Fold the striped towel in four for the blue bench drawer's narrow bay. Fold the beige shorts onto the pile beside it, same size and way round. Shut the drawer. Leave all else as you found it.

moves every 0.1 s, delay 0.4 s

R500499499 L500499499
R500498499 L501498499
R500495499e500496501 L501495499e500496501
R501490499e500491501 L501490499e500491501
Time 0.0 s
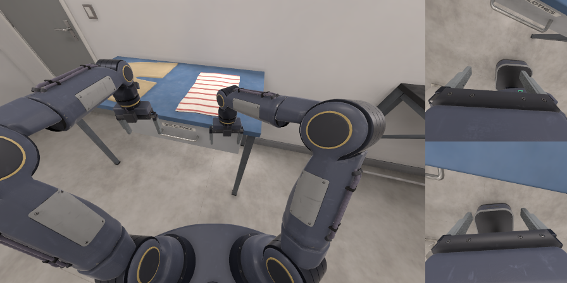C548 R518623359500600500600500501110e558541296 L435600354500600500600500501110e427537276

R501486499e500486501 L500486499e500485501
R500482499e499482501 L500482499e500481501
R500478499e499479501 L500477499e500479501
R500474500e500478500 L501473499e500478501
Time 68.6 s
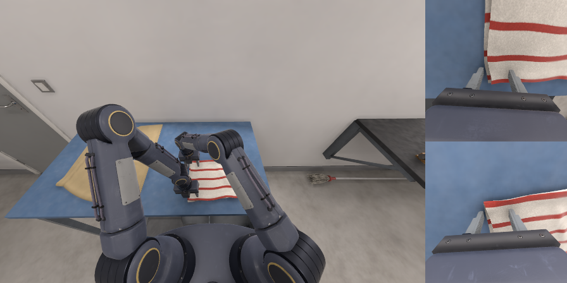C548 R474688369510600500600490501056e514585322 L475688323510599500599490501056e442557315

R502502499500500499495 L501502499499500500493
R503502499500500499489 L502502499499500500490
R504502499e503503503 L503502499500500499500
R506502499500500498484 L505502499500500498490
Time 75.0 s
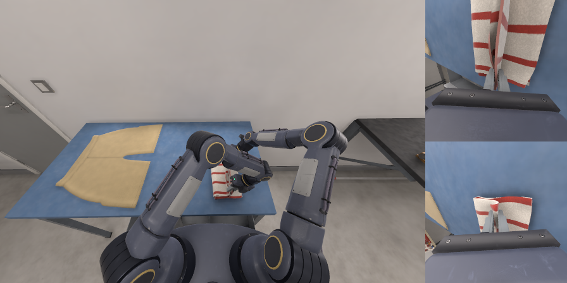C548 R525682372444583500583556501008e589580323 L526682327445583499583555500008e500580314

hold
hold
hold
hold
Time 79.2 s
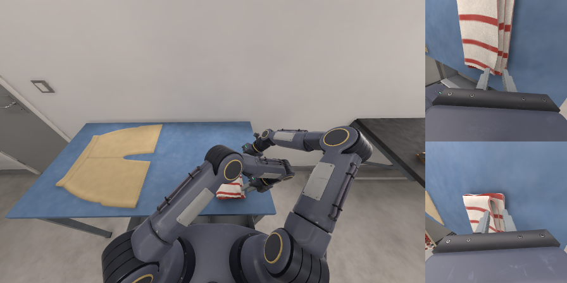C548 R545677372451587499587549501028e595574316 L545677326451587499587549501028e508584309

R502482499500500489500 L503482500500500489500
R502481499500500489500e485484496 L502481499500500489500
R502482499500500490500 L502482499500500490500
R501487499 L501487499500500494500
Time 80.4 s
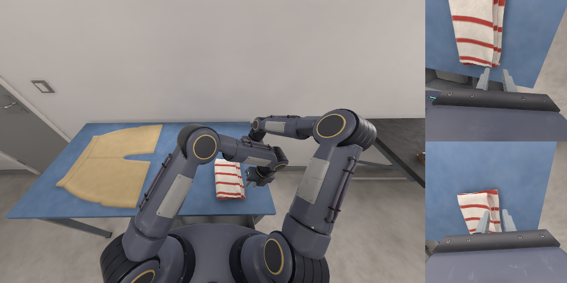C548 R548664372480598500598520501028e582560312 L548664326479598500598521501028e494568311

R495497500500507500500 L483498501500500499500
R495497500500508500500 L481497501500500499497
R495497501500509500500 L478497502
R494497501500510499500 L475497502500500499500e478492505
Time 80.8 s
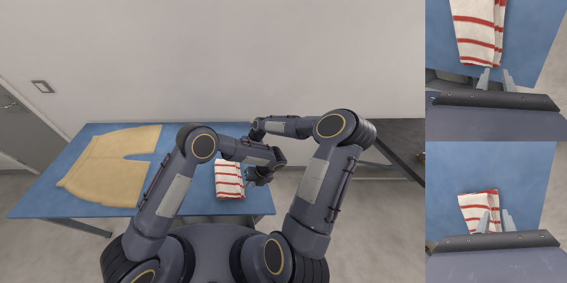C548 R548664372479598500598521498028e581559312 L546664327480598500598520501028e492567312

R493496501500511499500 L473497502500500498500
R492496501499512499505 L470497502500500498496
R492496501499513500500 L469497503500500498500
R492496501500514500500 L468497503500500498500
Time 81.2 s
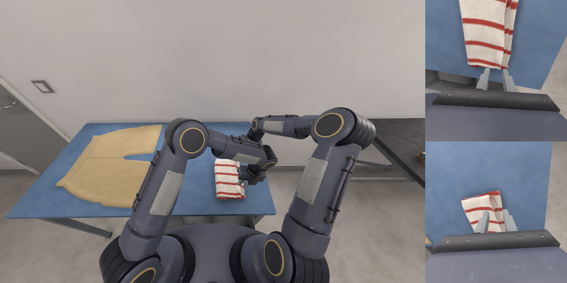C548 R546663372480598503597520485031e579558312 L538663328481598500598519501027e484563313

R492495502500515499500 L466496503500500498500
R491495502500515499504 L464496503500500498497
R491495502500515499500 L463496504
R492495501500516500503 L463497504500500498500
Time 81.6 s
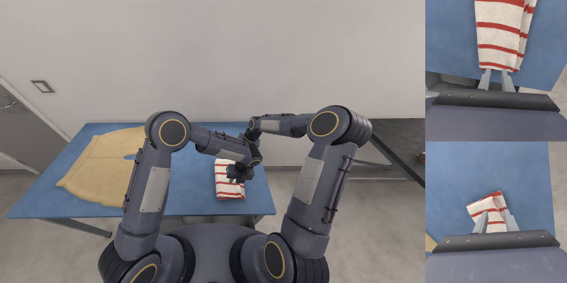C548 R543662373481598506592520467036e575556311 L525662329484599500599516501023e473558313

R491495501499516500500 L462496504e466492496
R491496501499516499500 L462496503500500498496
R491495502500516499500 L461496504500500498500
R491495502500517499505 L460496504500500498500
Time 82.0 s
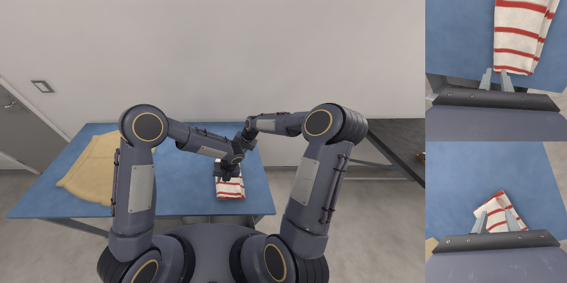C548 R540660374484598509583519447043e570554311 L510661331487599500599513501020e460553311

R492495502500517500500 L461496504500500498500
R492495502499517500500 L462497504500500498497
R492495501499516499500 L463497504500500498500
R491495501500515499504 L464496503500500498500
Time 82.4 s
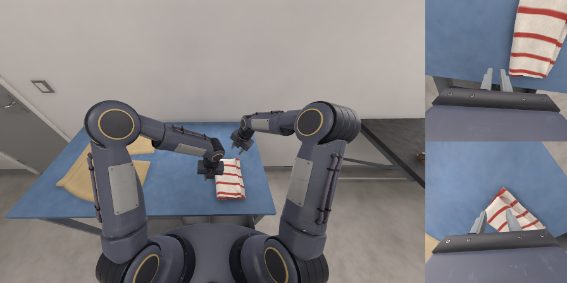C548 R536658376487599512568517429048e565552310 L494659333490600500600510501016e447550308

R492495501500515499500 L464496503500500498500
R493495501500516499500 L464496503500500498497
R493496501500515500500 L466497503
R493496501500514500504 L468497503500499499500
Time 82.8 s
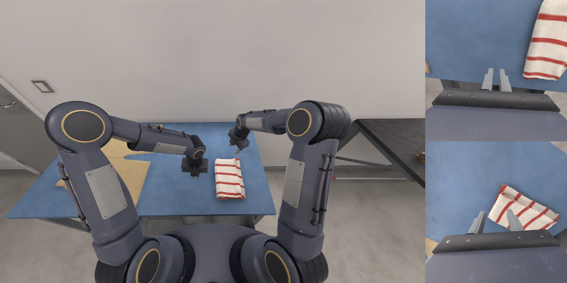C548 R533656377491599513549516414052e558551310 L479658335493600500600507501013e435547301

R494496501499513499500 L469497503500499498500e481500487
R494496501499512499500 L471497503500500498500e482501488
R494497501500511500500 L474497503
R495497500500511500503 L476497503501500499503
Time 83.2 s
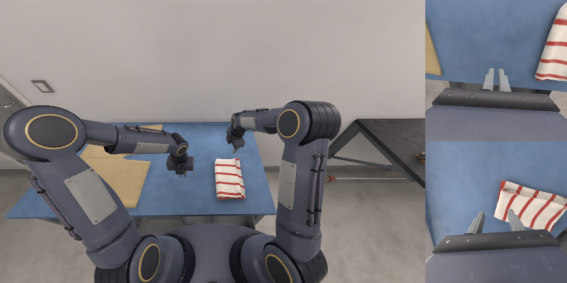C548 R530655377495599514529515406056e553550309 L464657337496600500600504501010e426546295

R496497500500510500500 L478497502501500499503
R496497500500509500500 L480498501500500499503
R497497500500507499500 L484498501500500499496
R498498500500505499500 L487498501
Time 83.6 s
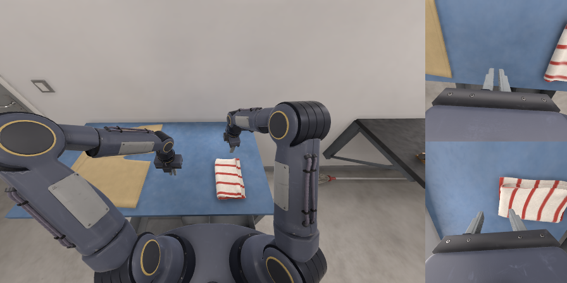C548 R528654378498599514513514402059e548550309 L453656338499600500600501501010e420545290

R499498499500503500500
R500499499 L498499499
hold
hold
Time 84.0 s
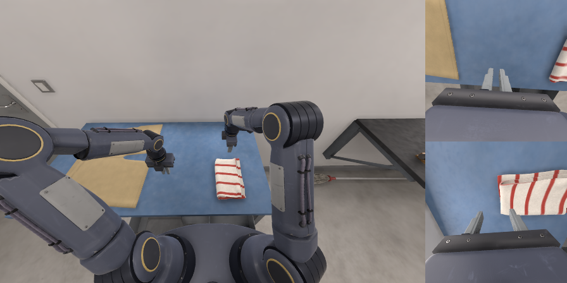C548 R526653379500599514502514401059e545550308 L446655339500600500600500501013e418545287

hold
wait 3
R502500499 L502499499
hold
R502499499
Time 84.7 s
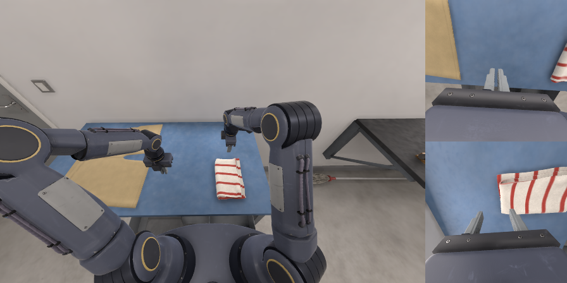C548 R526653379500599514501514401059e544550308 L445655339500600500600500501007e418545286

hold
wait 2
B495500500
B486500500
B474500500
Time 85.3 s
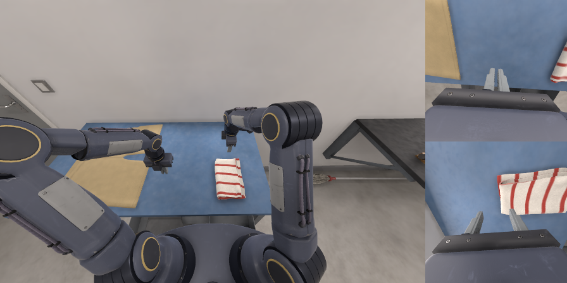C548 R526653379500599514501514401059e545550308 L445655339500600500600500501007e418545286

L501498496 B464500500
B455500500
R501500499 B447500500
B440500501
B435500501
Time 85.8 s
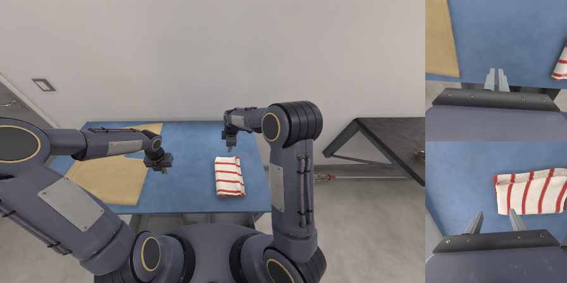C548 R526653378500599514501514401059e545550305 L445655338500600500600500501007e418545283

B431500500
B429501500
B431501501
B432500501
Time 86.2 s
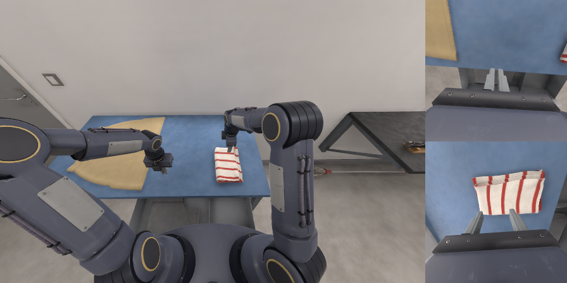C548 R526653378500599514501514401059e545550304 L445655339500600500600500501007e418545282

B435500500
B438500500
B445500500
B453500500
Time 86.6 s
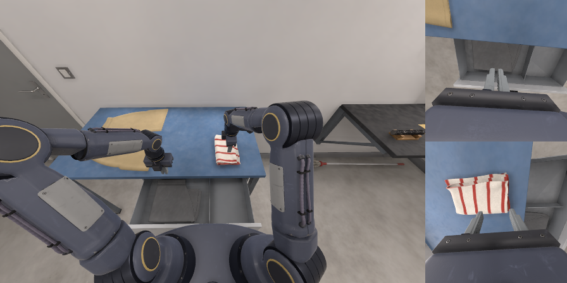C548 R526652379500599514501514401059e545550305 L445655339500600500600500501007e418545284

B462500500
B473500500
B483500500
hold
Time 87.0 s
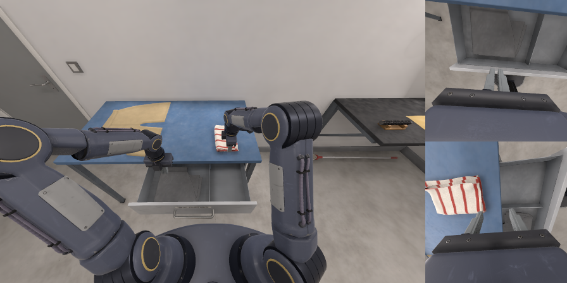C548 R526652379500599514501514401059e545550307 L445655340500600500600500501007e418545285

hold
hold
hold
hold
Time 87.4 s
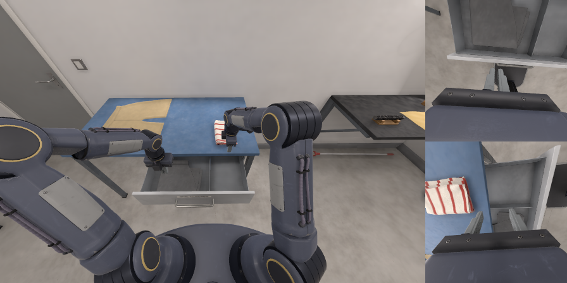C548 R526653379500599514501514401059e545550309 L445655340500600500600500501007e418545287

L501516499
L501533501
L501540502
L501537502
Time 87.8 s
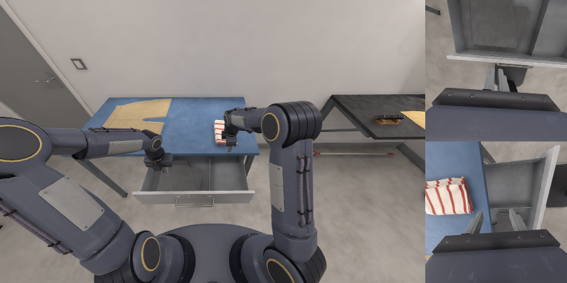C548 R526653379500599514501514401059e545550308 L445655339500600500600500501007e418545286

L501535500
L501533500
L501530500
L500529500
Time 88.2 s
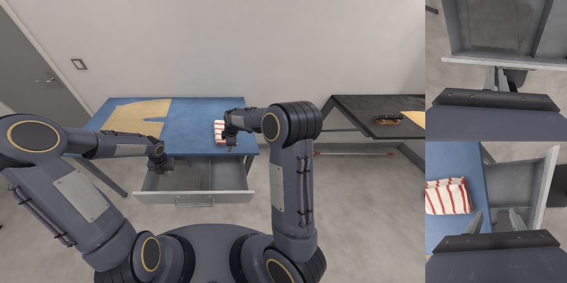C548 R526653379500599514501514401059e545550308 L446668340500600500600500501007e418551297

L500528500
L501526500
L501524500e503518517
L500523499
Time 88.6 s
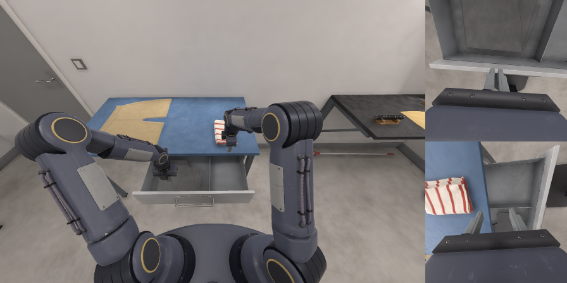C548 R526653378500599514501514401059e545550308 L446682340500600500600500501007e420559308

L500521499
L501519499
L501519498
L500518497
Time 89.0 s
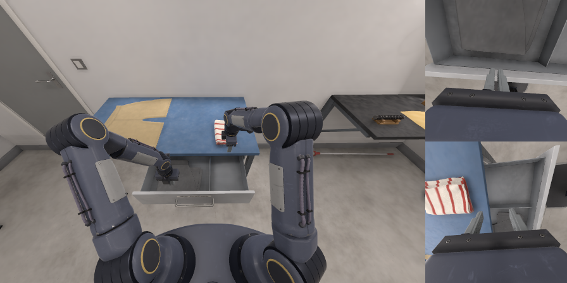C548 R526653378500599514501514401059e545550308 L446693341500600500600500501007e421566315

L500515496
L500510495
L501505494
L501501493
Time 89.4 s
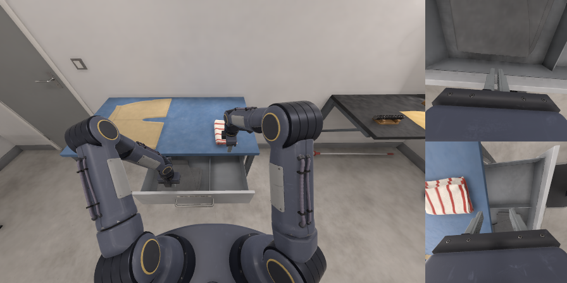C548 R526652378500599514501514401059e545550308 L446702340500600500600500501007e424572320

L501500492
L500499491
L501499491
L500499490
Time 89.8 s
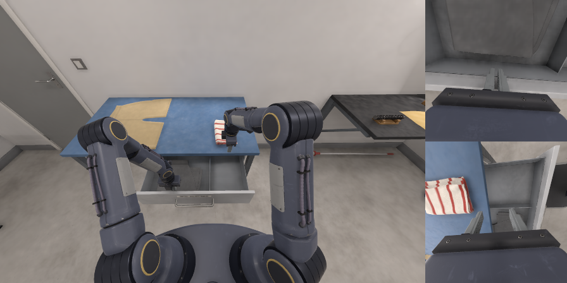C548 R526652378500599514501514401059e545550308 L446706339500600500600500501007e427573322

L500500487
L500500485
L501500484
L501500483
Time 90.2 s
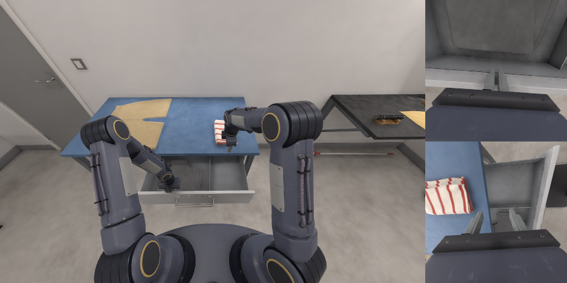C548 R526652378500599514501514401059e545550308 L446706336500600501600500501006e430572322

L501500481
L501500480
L501500479e549501506
L500500480e552505505
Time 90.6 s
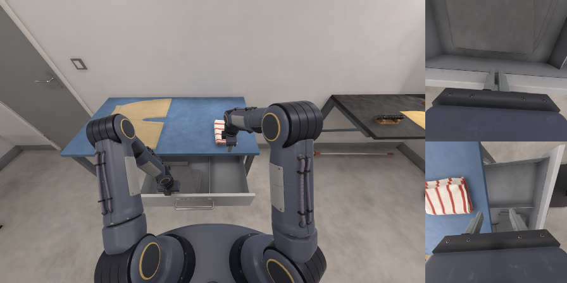C548 R526652378500599514501514401059e545550308 L446706331500600501600500501006e436570323

L500500487e534505503
Le514503502
hold
hold
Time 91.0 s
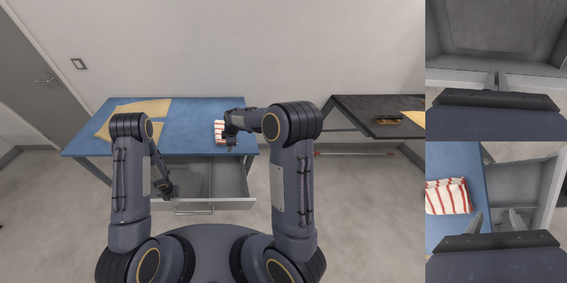C548 R526653378500599514501514401059e545550308 L446706324500600501600500501007e455570325

L500500492
L500500488
L500500484e520507501
L500500486e519507501
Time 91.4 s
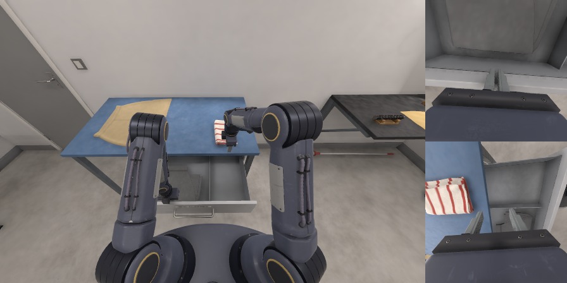C548 R526653378500599514501514401059e545550308 L446706322500600500600500501007e458570325

L500500485e517507501
L500500487e515507501
L500500490e509505501
Le503502501
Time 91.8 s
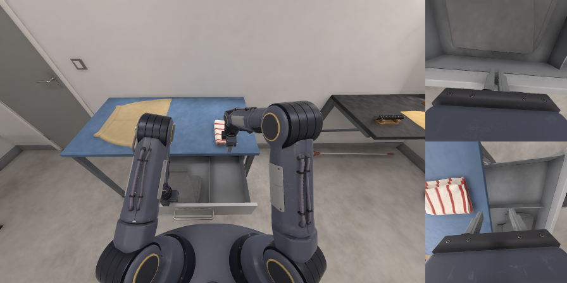C548 R526653378500599514501514401059e545550308 L446706318500600500600500501007e466572325

hold
hold
L500500493
L500500489
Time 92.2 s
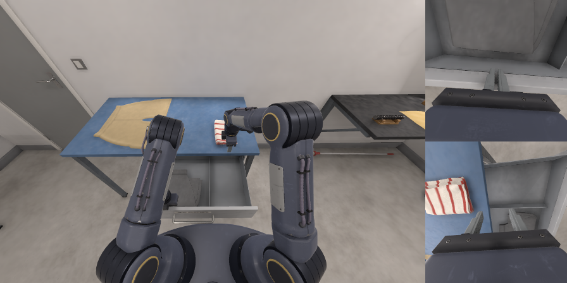C548 R526653378500599514501514401059e544550308 L446706314500600501600500501007e470574326

L500500489
L500500494
L500500496
hold
hold
